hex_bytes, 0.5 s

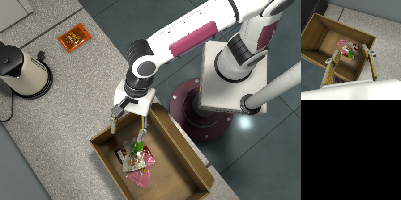R -69 815 112, -19 83 -52, -94 -1 33, 72. Camera 1966, 0 97 25, 100 0 0

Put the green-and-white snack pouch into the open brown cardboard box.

done
